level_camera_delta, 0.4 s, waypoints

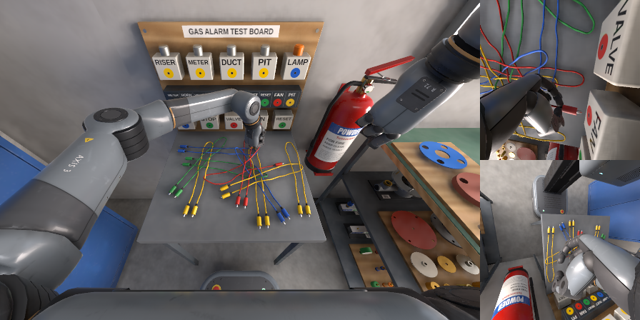R 297 216 280, 29 72 63, -63 64 -44, 6, tips 17 30 108, 25 62 109, 6 44 75, -13 40 67. L 94 470 528, 63 56 54, 36 -82 44, 0, tips 15 -40 108, 25 -54 109, 6 -45 63, -14 -43 56. Base. Head 0 50. Camera 1281, 0 76 65, 100 0 0

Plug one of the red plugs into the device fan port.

R500500500500500500501t500500500i500500500m500500500r500500500 L502496502499495497501t504493496i499506497m500500500r500500500 B500500500
